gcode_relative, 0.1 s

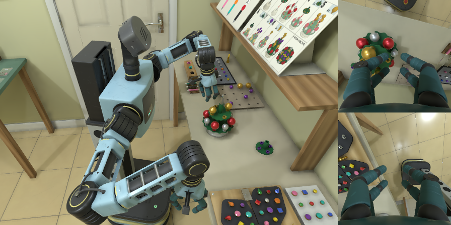R 336 -421 937, 0 0 -100, -100 2 0, 32, tips 19 -24 131, 19 24 131, -19 23 131, -19 -24 131. L 377 119 959, 15 8 -99, -46 89 0, 23, tips 19 20 131, 19 -20 131, -19 -19 131, -19 20 131. Base. Camera 340 -765 1601, -13 74 -65, 99 17 0

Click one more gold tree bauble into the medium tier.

T1 G91 G1 X0.0 Y0.0 Z0.0 A0.0 B0.0 C0.0 S31.5
T2 G91 G1 X11.4 Y23.7 Z-8.9 A1.0 B-1.6 C5.2 S24.2
